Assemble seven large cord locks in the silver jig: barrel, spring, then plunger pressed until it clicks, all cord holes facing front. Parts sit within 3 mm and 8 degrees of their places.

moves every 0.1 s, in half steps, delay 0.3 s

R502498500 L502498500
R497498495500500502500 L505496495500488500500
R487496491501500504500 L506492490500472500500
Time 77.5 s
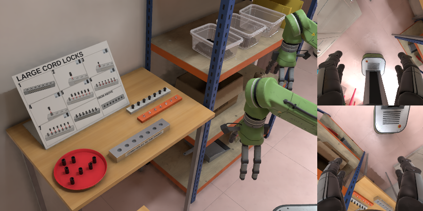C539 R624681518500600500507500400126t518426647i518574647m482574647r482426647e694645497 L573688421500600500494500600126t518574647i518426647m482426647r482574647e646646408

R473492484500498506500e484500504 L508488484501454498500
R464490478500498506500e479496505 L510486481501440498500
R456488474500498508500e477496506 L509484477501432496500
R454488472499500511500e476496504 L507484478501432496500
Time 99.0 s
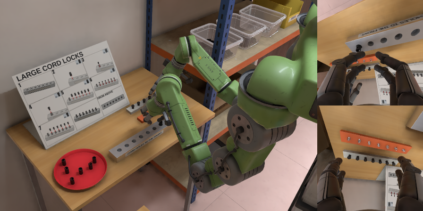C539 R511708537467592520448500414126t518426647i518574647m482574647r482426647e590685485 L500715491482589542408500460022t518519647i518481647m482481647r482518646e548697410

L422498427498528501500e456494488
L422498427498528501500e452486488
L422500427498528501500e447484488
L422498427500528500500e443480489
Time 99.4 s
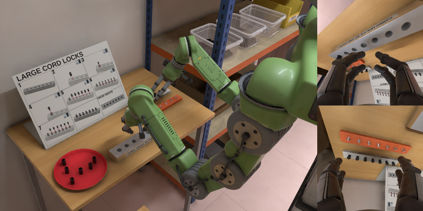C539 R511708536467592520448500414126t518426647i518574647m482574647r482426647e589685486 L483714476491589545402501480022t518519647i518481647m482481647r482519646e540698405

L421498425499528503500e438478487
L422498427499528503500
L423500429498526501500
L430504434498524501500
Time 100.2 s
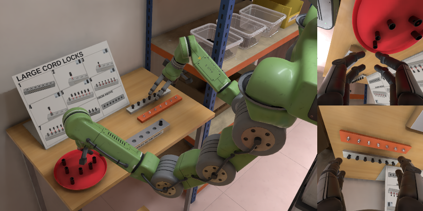C539 R511708536467592520448500414126t518426647i518574647m482574647r482426647e589685485 L452716447509589545402501519022t518519647i518481647m482481647r482519646e516688399

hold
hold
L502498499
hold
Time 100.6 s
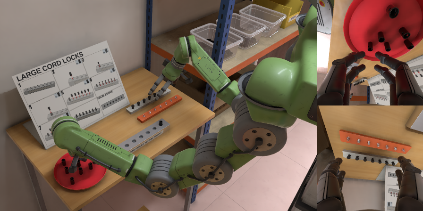C539 R511708536467592520448500414126t518426647i518574647m482574647r482426647e589685485 L448720443511589545403500524022t518519647i518481647m482481647r482519646e513686397

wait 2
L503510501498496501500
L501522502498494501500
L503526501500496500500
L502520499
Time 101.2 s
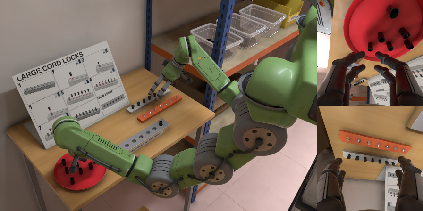C539 R511708536467592520448500414126t518426647i518574647m482574647r482426647e589685485 L448720443511589544403500523022t518519647i518481647m482481647r482519646e513686397

L502510499
hold
hold
Lt500497500i500503500m500503500r500497500
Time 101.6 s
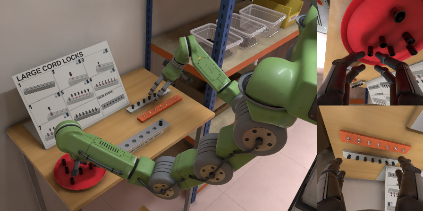C539 R511708536467592520448500414126t518426647i518574647m482574647r482426647e589685485 L448725443510589544402500521022t518519647i518481647m482481647r482519646e514687397

Lt500495500i500505500m500506500r500495500
Lt500495500i500505500
Lt500495500i500505500m500506500r500495500
Lt500495500i500505500m500506500r500495500
Lt500499500i500501500m500506500r500495500
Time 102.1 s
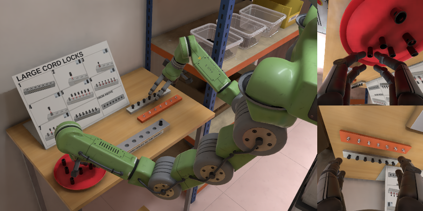C539 R511708536467592520448500414126t518426647i518574647m482574647r482426647e589685485 L448725443509589544402500521015t518515647i518484647m482485647r482515647e514688397

Lm500506500r500495500
Lm500506499r500495500
Lr500495500
Lt500495498i500506498m500505498r500496498
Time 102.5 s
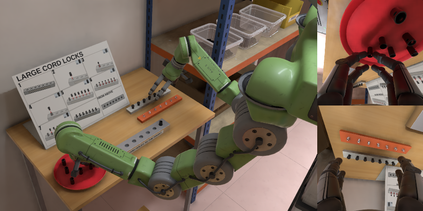C539 R511708536467592520448500414126t518426647i518574647m482574647r482426647e589685485 L448725443509589544402500521011t518513647i518486647m482491647r482510647e514688397

Lt500491496i500513495m500510495r500490495
Lt500487494i500518492m500516491r500485491
Lt500488495i500518492
L502496499
L502488499r500486493
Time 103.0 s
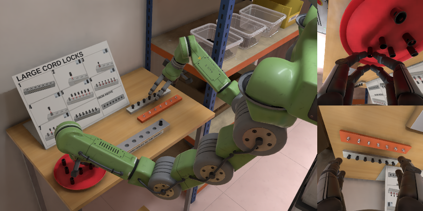C539 R511708536467592520448500414126t518426647i518574647m482574647r482426647e589685485 L448725443509589544402500521009t518512647i518486647m482495647r482507646e514688397

L503476501
L509456504
L520438514500498500500
L544442537500496500500
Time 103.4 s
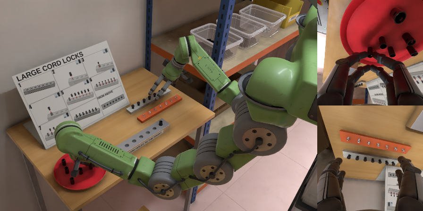C539 R511708536467592520448500414126t518426647i518574647m482574647r482426647e589685485 L448724443509589544402500521008t518511646i518487646m482496646r482506645e514687397

L569458560500494500500
L584480572499492498500
L589492576499492498500
L590498578502492499500
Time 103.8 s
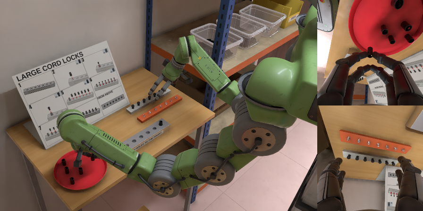C539 R511708536467592520448500414126t518426647i518574647m482574647r482426647e589685485 L451714447508589545402499519008t518511646i518487646m482496646r482506646e515687399

L589498576502492499500
L591500575502492499500
L588500574502492499500
L588500574502492499500
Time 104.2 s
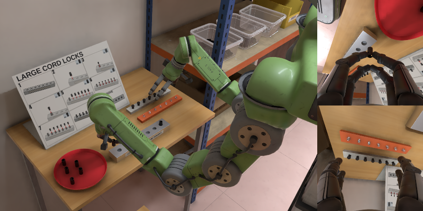C539 R511708536467592520448500414126t518426647i518574647m482574647r482426647e589685485 L469711462505589544401499513008t518511646i518487646m482496646r482506645e526692403

L588498574502492499500
L584498572500492500500
L575500563500492500500
L552510544
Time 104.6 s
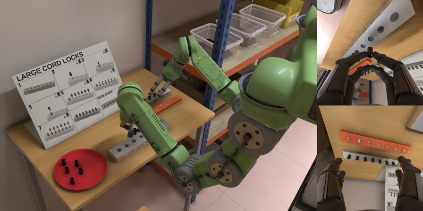C539 R511708536467592520448500414126t518426647i518574647m482574647r482426647e589685485 L487711478502589545400499507008t518511646i518487646m482496646r482506646e536695407

L529518523502498499500
L511514507
L504506500
L502500496502500499500
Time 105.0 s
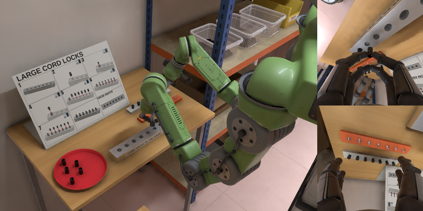C539 R511708536467592520448500414126t518426647i518574647m482574647r482426647e589685485 L502712492500590545400499501008t518511646i518487646m482496646r482506645e542696411

L501498497
hold
hold
hold
